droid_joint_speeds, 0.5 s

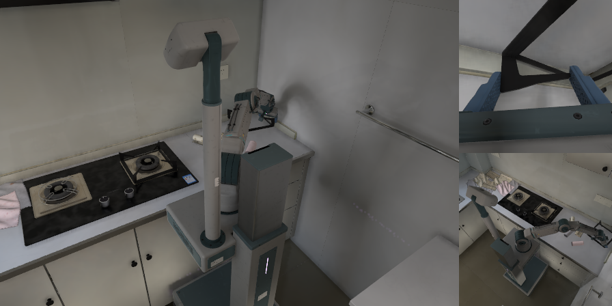R joints 44 70 -19 48 29 30 -8, 574 -647 82, 35 -45 -82, 83 55 6, 86. Torso joints 543. Base. Camera -724 539 996, 68 -47 -56, -56 -83 2

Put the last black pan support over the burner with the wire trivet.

[-0.01, -0.06, 0.00, 0.04, -0.01, 0.02, 0.00, 0.32, 0.000, 0.000, 0.000, 0.000]
